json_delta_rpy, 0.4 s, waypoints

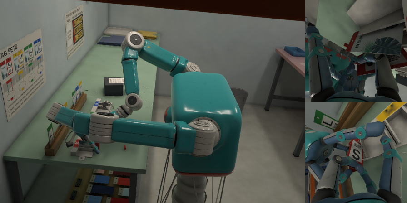R 453 20 66, 68 37 -63, -68 -1 -74, 0, tips 0 -6 112, 75 0 121, 0 6 111, -75 0 121. L 445 33 67, -70 -32 -64, 68 -1 -73, 13, tips 0 13 111, 95 0 110, 0 -13 111, -96 0 108. Base. Camera 224 1045 788, 0 -89 -46, -100 -4 8

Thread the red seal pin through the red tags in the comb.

{"right": {"thumb": {"thumb_x": 0.0, "thumb_y": 6.6, "thumb_z": -5.6}, "index": {"index_x": 0.1, "index_y": 0.0, "index_z": -0.1}, "middle": {"middle_x": 0.0, "middle_y": -9.9, "middle_z": -7.6}, "ring": {"ring_x": -0.9, "ring_y": 0.0, "ring_z": 0.1}}, "left": {"position": {"x": 0.2, "y": 0.2, "z": 0.1}, "rotation": {"roll": 0.1, "pitch": 0.0, "yaw": 0.0}, "grip": 0.01, "thumb": {"thumb_x": 0.0, "thumb_y": -6.8, "thumb_z": 0.0}, "index": {"index_x": 1.0, "index_y": 0.0, "index_z": -1.0}, "middle": {"middle_x": 0.0, "middle_y": 6.3, "middle_z": 0.2}, "ring": {"ring_x": -0.1, "ring_y": 0.0, "ring_z": -0.1}}, "base": {"forward": 0.2, "left": 0.0, "turn_left": 0.0}}
